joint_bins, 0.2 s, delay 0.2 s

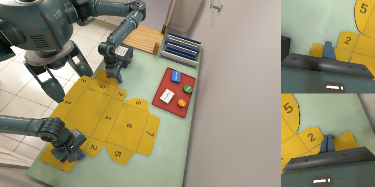R joints 86 40 -88 79 -107 72 -145, 622 -236 875, 37 1 -93, 11 -99 3, 1. L joints 99 39 -102 118 74 -84 109, 448 144 886, 32 11 -94, 47 -88 6, 0. Torso joints 316. Base. Camera 804 -179 1554, -28 44 -85, 72 68 12

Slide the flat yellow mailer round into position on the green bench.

131 147 130 171 133 140 138 131 121 143 144 111 164 138 118 1 128 128 128 128
